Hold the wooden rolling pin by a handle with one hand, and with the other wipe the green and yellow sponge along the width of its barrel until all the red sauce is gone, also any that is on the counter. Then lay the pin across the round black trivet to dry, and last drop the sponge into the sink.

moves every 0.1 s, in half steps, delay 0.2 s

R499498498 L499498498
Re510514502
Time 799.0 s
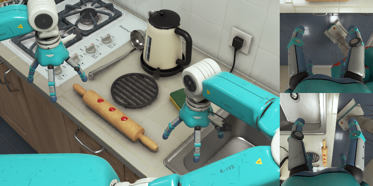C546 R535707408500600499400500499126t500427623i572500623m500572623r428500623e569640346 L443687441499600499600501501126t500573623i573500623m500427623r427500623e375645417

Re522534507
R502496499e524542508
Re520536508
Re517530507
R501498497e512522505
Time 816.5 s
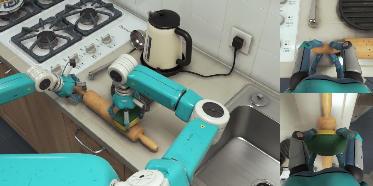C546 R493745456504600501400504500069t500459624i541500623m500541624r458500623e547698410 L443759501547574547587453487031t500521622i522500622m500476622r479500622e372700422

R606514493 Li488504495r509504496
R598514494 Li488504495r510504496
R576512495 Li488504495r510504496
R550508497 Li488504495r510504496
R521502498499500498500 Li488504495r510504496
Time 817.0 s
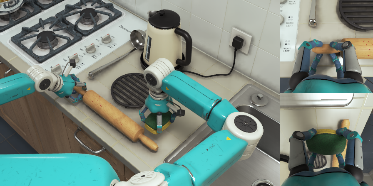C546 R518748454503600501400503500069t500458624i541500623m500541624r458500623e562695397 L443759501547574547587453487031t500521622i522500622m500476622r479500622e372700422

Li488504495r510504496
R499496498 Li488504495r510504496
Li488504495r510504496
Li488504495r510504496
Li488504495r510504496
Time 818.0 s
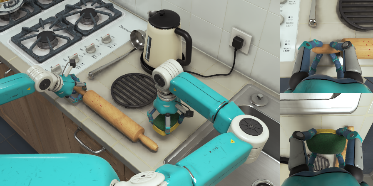C546 R521748453504600500400504500069t500458624i541500623m500541624r458500623e563695396 L443759501547574547587453487031t500521622i522500622m500476622r479500622e372700422

R430490518489502526500 Li488505495r510504496
R414488522484502531500 Li488505495r510504496
R411488523483502533500m500494499 Li488505495r510504496
R421494521486502530500 Li488505495r510504496
R443508511489500519500 Li488505495r510504496
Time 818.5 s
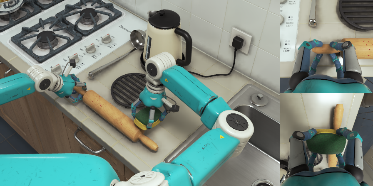C546 R502746459479597489402479503069t500458624i541500623m500541624r458500623e553700405 L443759501548574547587452487031t500521622i522500622m500476622r479500622e372700422

R464518505493498508500 Li488505495r510504496
R476528501493498504500 Li488505495r510504496
R483528502 Li488505495r510504496
R483518506498500501500 Li488505495r510504496
R481510512498500501500 Li488505495r510504496
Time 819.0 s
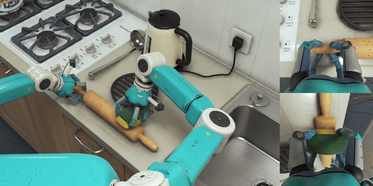C546 R491751461470594481404471504070t500458624i541500623m500541624r458500623e546703409 L443759501547574547587453487031t500521622i522500622m500476622r479500622e372700422

R479504515 Li488505495r510504496
R479502515 Li488505495r510504496
R479500515 Li488505495r510504496
R480500517 Li488505495r510504496
R480500517499500503500 Li488505495r510504496
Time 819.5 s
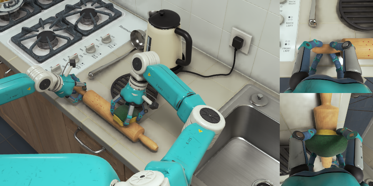C546 R487753465470593480405471505069t500458624i541500623m500540623r459500623e539704413 L443759501547574547587453487031t500521622i522500622m500476622r479500622e372700422

R480500517 Li488505495r510504496
R480500517 Li488505495r510504496
R480500517 Li488505495r510504496
R480500517500500500500 Li488505495r510504496
R479500515 Li488505495r510504496
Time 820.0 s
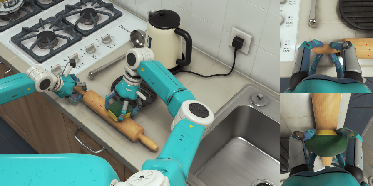C546 R482753470469593479405470505069t500458624i541500623m500540623r459500623e532703417 L443759501547574547587453487031t500521622i522500622m500476622r479500622e372700422

R480498517 Li488505495r510504496
R480500517501500502500 Li488505495r510504496
R480500517 Li488505495r510504496
R480500517 Li488505495r510504496
R480500517500500500500 Li488505495r510504496
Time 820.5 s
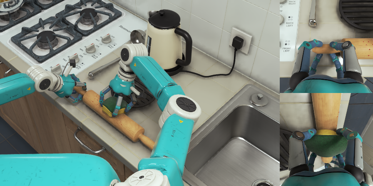C546 R477753475469592478405469505069t500458624i541500623m500540623r459500623e524701421 L443759501547574547587453487031t500520622i522500622m500476622r479500622e372700422

R480498517 Li488505495r510504496
R480498515504500498500 Li488505495r510504496
R481498512505500497500 Li488505495r510504496
R480498510507502496500 Li488505495r510504496
R480498510508502494500 Li488505495r510504496
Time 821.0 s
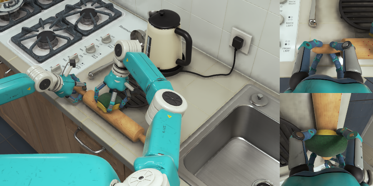C546 R472753480470593479405470504069t500458624i541500623m500540623r459500623e515699423 L443759501547574547587453487031t500520622i522500622m500476622r479500622e372700422

R480498510510500493500 Li488505495r510504496
R480498510511500495500 Li488505495r510504496
R482498509509500495500 Li488505495r510504496
R482498509508500494500 Li488505495r510504496
R480500510508500494500 Li488505495r510504496
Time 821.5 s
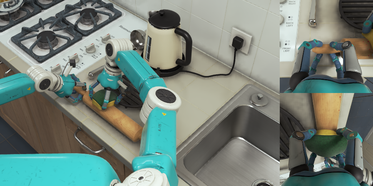C546 R468753483475596487403475503069t500458624i541500623m500540623r459500623e511697424 L443759501547574547587453487031t500520622i522500622m500476622r479500622e372700422

R480498510508502494500 Li488505495r510504496
R480498508509502495500 Li488505495r510504496
R480498510511500495500 Li488505495r510504496
R482500509510500493500 Li488505495r510504496
R481500507510500493500 Li488505495r510504496
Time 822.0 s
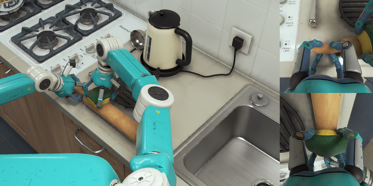C546 R463752486480598494402481502069t500458624i541500623m500540623r459500623e507696425 L443759501547574547587453487031t500520622i522500622m500476622r479500622e372700422

R486500503511500490500 Li488505495r510504496
R491500496511502487500 Li488505495r510504496
Li488505495r510504496
R498500496503500496500 Li488505495r510504496
Li488505495r510504496
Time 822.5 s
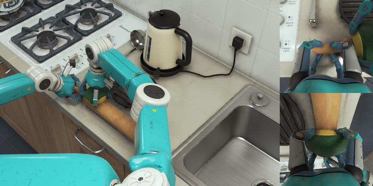C546 R461752487489599502401489501069t500458624i541500623m500540623r459500623e506695425 L443759501547574547587453487031t500520622i522500622m500476622r479500622e372700422

Li488505495r510504496
Li488505495r510504496
R497500495505500493500 Li488505495r510504496
R495502487515500481500 Li488505495r510504496
R494502483522500473500e510510497 Li488505495r510504496
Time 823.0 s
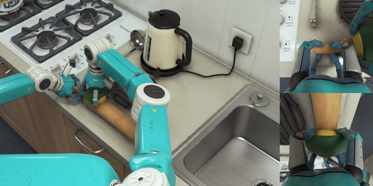C546 R461752487491600503400490501069t500458624i541500623m500540623r459500623e506695425 L443759501547574547587453487031t500520622i522500622m500476622r479500622e372700422

R494502480523502470500e500506500 Lt500494498i488505495r510504496
R495504482521502471500 Lt500493497i487505494m500513494r512504495
R499504485518502475500 Lt500494498i489505495m500511495r510504496
R503502485511502483500 Li489505496r510504497
R510502484505500488500 Li489505496r510504497
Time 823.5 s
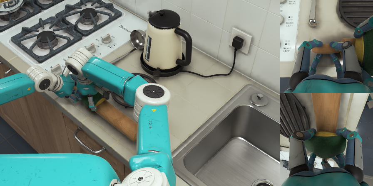C546 R460753484515597521401515502069t500458624i540500623m500540623r458500623e507695425 L443759501548574547587452487031t500520622i522500622m500476622r479500622e372700422

R513502482502500490500 Li489505496r510504497
R515502481501502493500 Li488505495m500510496r510504496
R518502482499502494500 Li488505495r510505495
R519502484498502492500 Li488505495r510505495
R519502481499502494500 Li488505495r510505496
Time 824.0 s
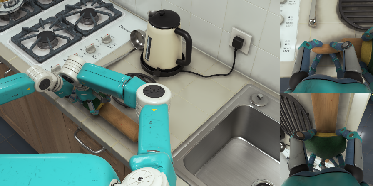C546 R462753481524594525403524503068t500459623i540500623m500541623r458500623e508695425 L443759501548574547587452487031t500521622i522500622m500477622r479500622e372700422

R520500478500502496500 Li488505495r509505496
R525502478 Li488505495r509505496
R525502478 Li488505495r509505496
R525502478 Li488505495r509505496
R522500477499502498500 Li488505495r509505496
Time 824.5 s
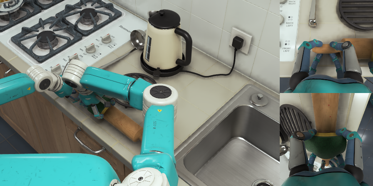C546 R466753476528593525404528504068t500459623i540500623m500541623r458500623e512695424 L443759501548574547587452487031t500521622i522500622m500477622r479500622e372700422

R523500479 Li488505495r509505496
R523502479 Li488505495r509505497
R525502478499500498500 Li488505495r509505497
R524502476 Li488505495r509505497
R524502476501502497500 Li488505495r509505496
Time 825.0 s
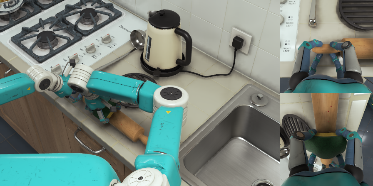C546 R472753471528593525404528504068t500459623i540500623m500541623r458500623e520696423 L443759501548574547587452487031t500521622i522500622m500477622r479500622e372700422

R523500479 Li488505495r509505496
R525500478499502498500 Li488505495r509505496
R525502478 Li488505495r509505497
R525502478499500498500 Li488505495r509505497
R522502477 Li488505495r509504497
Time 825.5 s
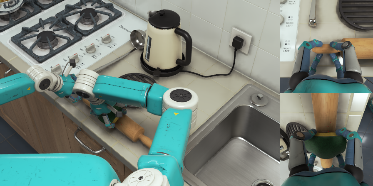C546 R477753465530592525405529505068t500459623i540500623m500541623r458500623e527696421 L443759501548574547587452487031t500521622i522500622m500477622r479500622e372700422

R522502477499502498500 Li488505495r509505497
R525500478499502498500 Li488505495r509505497
R525500478 Li488505495r509505497
R524502476499500498500 Li488505495r509505497
R522502477 Li488505495r509505497
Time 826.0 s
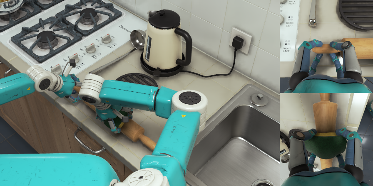C546 R482753460531592525405530505068t500459623i540500623m500541623r458500623e532696419 L443759501548574547587452487031t500521622i522500622m500477622r479500622e372700422

R523500479501502497500 Lt500493497i488505495m501509497r509505496
R523490479496502502500 Li488505495r509505496
R524476481489500510500 Li488505495r509505496
R530460480485498519500 Li488505495m501509497r509505497
R536450479482498525500 Li488505495m501509497r509505497
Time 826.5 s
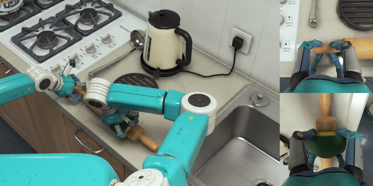C546 R487751456530593523405529505069t500459624i540500623m500541623r458500623e537696417 L443759501548574547587452487031t500521622i522500622m500477622r479500622e372700422

R558462486481500523500 Li487505494m501510496r510505496
R586488496485500519500 Li488505495m501509497r509505497
R604508505487500514500 Li488505495m501509497r509505497
R607516508488500511500 Li488505495m501509497r509505497
R591514507489500510500 Li488505495r509505496
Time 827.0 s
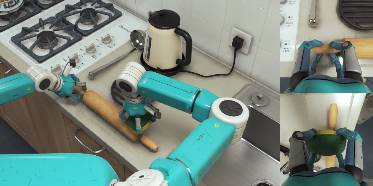C546 R505745453510599507400510501069t500459624i541500623m500541623r458500623e557691404 L443759501547574547587453487031t500521622i522500622m500477622r479500622e372700422

R567508504493500508500 Li488505495r509505496
R541504501496500505500 Li488505495r509505496
R516500501 Li488505495m501509497r509505497
Li488505495m501509497r509504497
Li488505495m501509497r509504497
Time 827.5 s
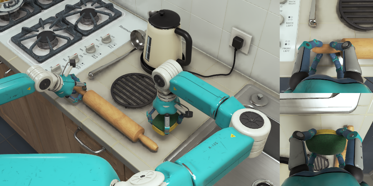C546 R521748454503600500400503500069t500459624i541500623m500541624r458500623e564690396 L443759501547574547587453487031t500521622i522500622m500477622r479500622e372700422

Li488505495m501509497r509505497
R499508498 Li488505495m501509497r509505497
R499524498 Li488505495r509505496
R501540497 Li488505495r509505496
R499550498 Li488505495r509505496
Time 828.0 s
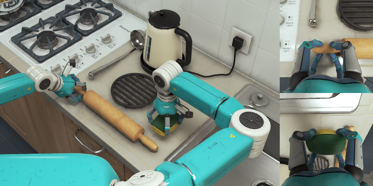C546 R521751454504600500400504500069t500459624i541500623m500541624r458500623e564691396 L443759501547574547587453487031t500520622i522500622m500477622r479500622e372700422

R499548498 Li488505495m501509497r509505497
R500536500 Li488503495m501509497r508503497
R502520499t500502500i497500500m500497500r504500500 Lt500497499i494502498m500504499r504502499
R499506498t500494500i506500500m500505500r496500500 Lt500501500i501500500m500499500r500500499
Rt500486500i514500500m500514500r488500500 Lt500502500i502500500m500498500r498500500
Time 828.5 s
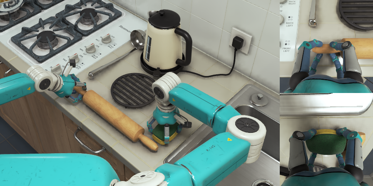C546 R521762454504600500400504500070t500458624i541500623m500541624r457500623e563696396 L443759501547574547587453487031t500521622i522500622m500476622r479500622e372700422

R499498498t500486499i514500499m500514499r486500499 Lt500503500i503500500m500497500r497500500
Rt500488499i512500499m500513499r488500499 Lt500504500i503500500m500496500r496500500
Rt500494499m500507499 Lt500508500i507500500m500493500r492500500
Rt500498500i503500500m500503500r498500500 Li508500500m500493500r492500500
Rt500501500m500499500 Li505500500m500497500r494500501
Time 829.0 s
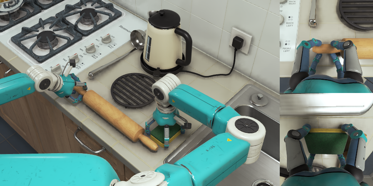C546 R521762454504600500400504500102t500442623i557500623m500557623r443500623e563696396 L443759501547574547587453487039t500525622i526500623m500473622r475500622e372700422

Ri499500500m500499500 Lt500502501m500499501
Lt500501501
hold
hold
R501494497t500499500i501500500m500501500r499500500 Lt500501500r499500500
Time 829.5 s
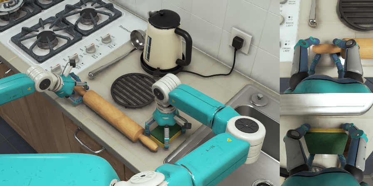C546 R521762453504600500400504500102t500442623i558500623m500558623r442500623e563696396 L443759501547574547587453487050t500531623i532500623m500468623r468500623e372700422

R501480497t500498500i502500500m500502500r498500500 L498488496t500503500i503500501m500497500r497500501
R497462499 L495476494r497500501
R489440501m500502500 L490462489i503500500r498500500
R479426504t500504500i496500500m500497500r504500500e496464513 L486452482
R451440514t500506501i493500501m500493501r507500501 L476444474
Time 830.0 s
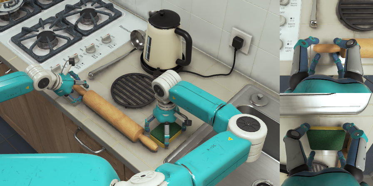C546 R521757454503600500400503500105t500441623i559500623m500559623r441500623e563695396 L443756500547574547587452487055t500534623i534500623m500466623r466500624e370699423

R422466527498500501500t500503500i497500500m500497500r503500500 L467442465
R405490533499500503500t500503501i494500501m500495501r505500501 L457452457
R403502534t500508500i487500500m500488500r512500500 L453464452
R400506533501500502500t500499500i498500500m500498500r502500500 L450468447
R402506532499498503500i504500499m500503499r496500499 L451470449
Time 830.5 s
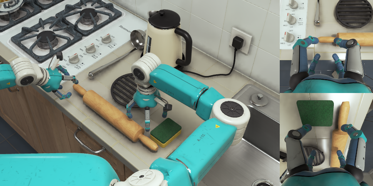C546 R500748461502600500400502500092t500447624i552500624m500552624r448500624e550692410 L432743490547574547587453487056t500534623i535500623m500465623r466500623e349687423

R407506530 L457474455
R415506528501500502500 L465480462e454480485
R437504521r498500500 L474484471
R459500512i501500500 L484488481
R481500503501500502500m500501500 L493494490
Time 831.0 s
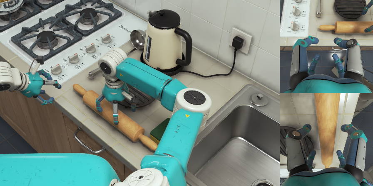C546 R477750470501600500400501500097t500444623i555500623m500555623r445500623e530695420 L422737479547574547587452487056t500534623i535500623m500465623r466500623e334682419

R496498500 L500496496
hold
L501496497
R501498497
R506508499
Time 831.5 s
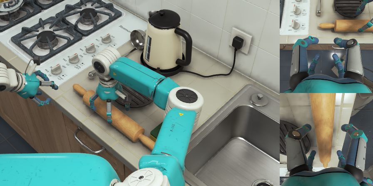C546 R474750470500600500400500500098t500444623i555500623m500555623r444500623e527695421 L421736478547575547587453488056t500534623i535500623m500465623r466500623e333682419

R513522503
R511530503
R507534501t500504500i496500500m500496500r504500500
R502530499501500502500t500506500i491500501m500491501r509500501
R501524497t500503500i497500500m500497500r503500500
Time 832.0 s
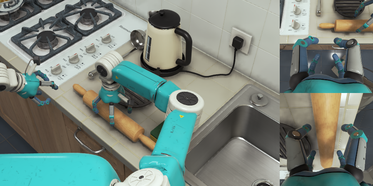C546 R477757471500600500400500500097t500445623i555500623m500555623r445500623e528698420 L421736478547575547587453488056t500534623i535500623m500465623r466500623e333682419

R499512498t500506500i490500500m500490500r510500500
R499502498t500515499i478500498m500479498r521500498
Rt500519497i472500495m500472495r527500495
Rt500495500i499500500m500499500r501500500
Rt500503500i488500498m500488498r513500498
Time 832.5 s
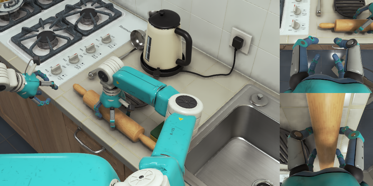C546 R476760471500600500400500500077t500454623i544500623m500545623r455500623e528700420 L421736478547575547587453488056t500534623i535500623m500465623r466500623e333682419

Rt500513498i475500494m500475494r526500494
Rt500522496i466500490m500466490r535500490
Ri468500491
Rr534500490
hold
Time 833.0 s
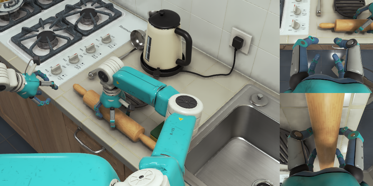C546 R477760471500600500400500500076t500454623i543500623m500544623r455500623e528700420 L421736478547575547587453488056t500534623i535500623m500465623r466500623e333682419

hold
hold
R503482501502498499500
R505468506504498498500
R506448515505498497500
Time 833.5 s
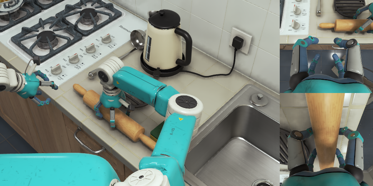C546 R477760471500600500400500500076t500454623i543500623m500544623r455500623e528700420 L421736478547575547587453488056t500534623i535500623m500465623r466500623e333682419

R507436523506496495500
R516442539512492492500
R526462554516488487500
R529482566521486485500
R532488576525486483500m499468491
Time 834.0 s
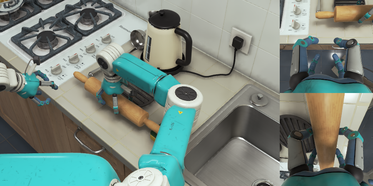C546 R481748481506599509400507493076t500454623i543500623m500544623r455500623e526692422 L421736478547575547587453487056t500534623i535500623m500465623r466500623e333682419

R531494574524486481500
R532498571522486482500m499468491
R526504559516488487500m499468491
R520508548512492492500m498468491
R513510534507496496500m498468491
